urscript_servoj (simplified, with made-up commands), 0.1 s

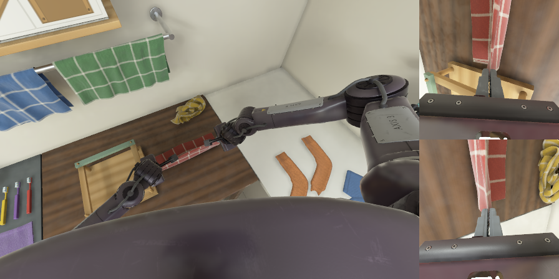R joints 74 35 -117 95 -30 -31 29, 506 -106 867, 42 15 -89, 84 30 45, 2. L joints -6 38 -42 113 11 -72 -28, 404 184 866, 43 15 -89, -84 -30 -45, 2. Torso joints 861. Base. Head -8 60. Camera 121 -9 1555, 49 -7 -87, -14 -99 0
right: servoj([1.2975, 0.6185, -2.0464, 1.6661, -0.5294, -0.5441, 0.4984])
right: rq_move(250)
left: servoj([-0.1094, 0.6615, -0.7378, 1.9762, 0.1902, -1.2566, -0.4938])
left: rq_move(251)
set_torso([0.861])
set_base([0.000, 0.000, 0.0000])
set_head([-0.1384, 1.0489])

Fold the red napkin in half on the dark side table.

right: servoj([1.2829, 0.6362, -2.1007, 1.6870, -0.4233, -0.5755, 0.4612])
right: rq_move(247)
left: servoj([-0.0556, 0.7098, -0.8806, 1.9578, 0.3152, -1.2269, -0.4883])
left: rq_move(248)
set_torso([0.863])
set_base([0.000, 0.000, -0.0001])
